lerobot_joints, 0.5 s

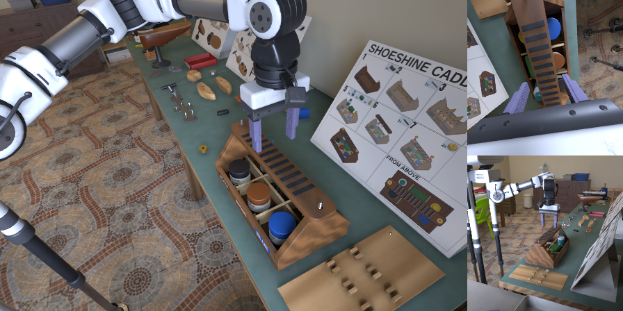R joints -23 106 87 104 74 90 21, 659 -248 195, 0 0 -100, -98 21 0, 66. Torso joints 591. Base. Camera 369 -539 514, 41 63 -66, 79 -61 -9
{"j1.pos": -23.0, "j2.pos": 105.8, "j3.pos": 86.6, "j4.pos": 104.0, "j5.pos": 73.6, "j6.pos": 89.5, "j7.pos": 20.6, "grip.pos": 60, "t1.pos": 591.4, "forward.pos": 0.0, "left.pos": 0.0, "turn_left.pos": 0.0}

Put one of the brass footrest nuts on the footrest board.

{"j1.pos": -27.6, "j2.pos": 106.4, "j3.pos": 86.1, "j4.pos": 107.1, "j5.pos": 73.0, "j6.pos": 88.9, "j7.pos": 15.2, "grip.pos": 41, "t1.pos": 591.5, "forward.pos": 0.1, "left.pos": 0.0, "turn_left.pos": 0.0}
